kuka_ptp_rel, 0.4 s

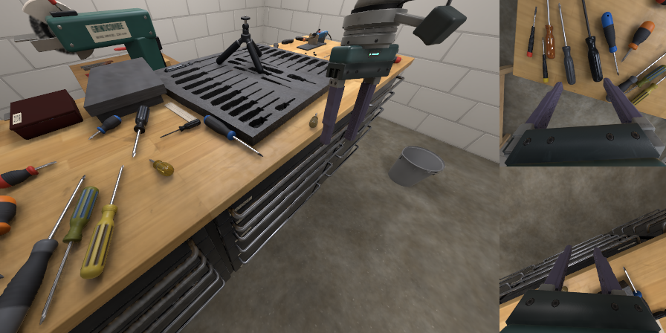R joints 7 68 -16 101 78 -95 45, 228 -346 83, -20 14 -97, 48 88 3, 43. L joints 54 53 -53 86 68 -91 -130, 388 299 124, 8 -3 -100, 42 -91 6, 80. Torso joints 741. Camera 157 -53 283, 48 -44 -76, -68 -74 0

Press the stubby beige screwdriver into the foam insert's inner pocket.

R: PTP_REL {A1 12.54, A2 -5.88, A3 -8.15, A4 -9.10, A5 -5.44, A6 -8.34, A7 -18.43}
